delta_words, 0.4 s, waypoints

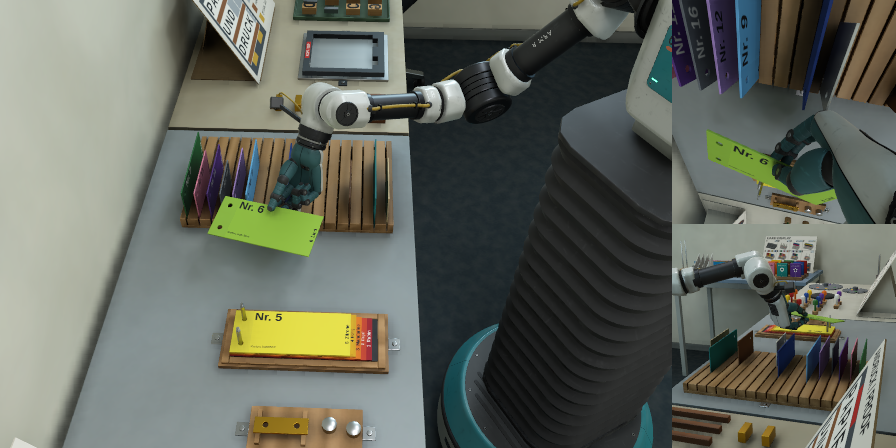R -121 921 887, -52 24 -82, 14 97 20, 0, tips 15 40 124, 24 53 125, 7 53 125, -10 42 56, -22 42 51. Base. Camera 1853, 0 74 68, 100 0 0

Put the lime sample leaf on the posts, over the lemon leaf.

R right 2 down 18 near 9 tipnear 9 cw 15 tipleft 4 open 1t502517493i497491496m498491496r500500500l500500500 B500500500
